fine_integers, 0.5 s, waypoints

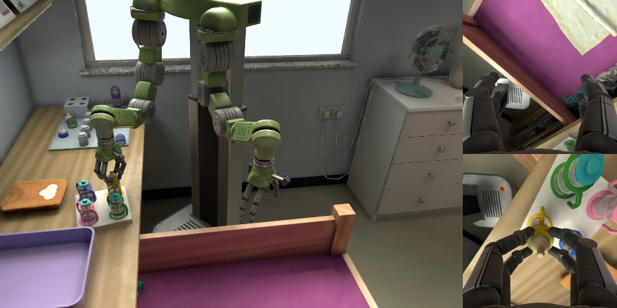R 454 10 111, 1 0 -100, 100 8 1, 21, tips 20 -15 145, 18 22 146, -18 21 146, -18 -21 146. L 251 569 194, 0 0 -100, 99 13 0, 126, tips 18 74 147, 18 -74 147, -18 -74 147, -18 74 147. Base. Camera 1008 1120 977, -62 -56 -54, -68 73 3
45394,1036,11137,21218,23064,86,2085,2035,-1535,14475,1842,2150,14643,-1842,2094,14637,-1842,-2058,14608,25136,56928,19394,20719,23609,27,12610,1842,7400,14658,1842,-7407,14654,-1842,-7406,14654,-1842,7407,14654,0,0,0

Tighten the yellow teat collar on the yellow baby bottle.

45424,959,11003,21422,22931,24,599,1795,1432,12752,1842,-2394,11807,-1842,-2393,11847,-1842,2409,11816,25326,56930,19348,20733,23626,20,12610,1842,7400,14657,1842,-7406,14654,-1842,-7406,14654,-1842,7408,14653,24,-23,-4
